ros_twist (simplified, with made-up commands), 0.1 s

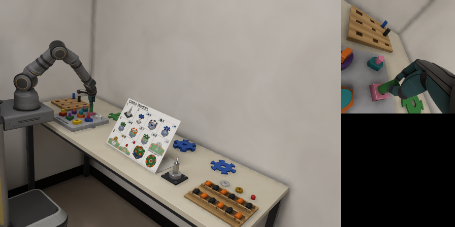R 497 -25 902, 6 2 -100, 75 66 6, 3, tips 17 28 104, 15 48 106, 5 38 53. Base. Camera -680 -1651 1597, 74 58 -33, 65 -75 13

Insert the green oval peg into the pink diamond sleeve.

twist: {linear: {x: -0.005, y: -0.002, z: -0.012}, angular: {x: 0.00, y: 0.00, z: 0.00}}
gripper: {position: 0.000}
thumb: {thumb_x: 0.000, thumb_y: 0.000, thumb_z: 0.000}
index: {index_x: 0.000, index_y: 0.000, index_z: 0.000}
middle: {middle_x: 0.000, middle_y: 0.000, middle_z: 0.000}
cmd_vel: {linear: {x: 0.000, y: 0.000}, angular: {z: 0.00}}
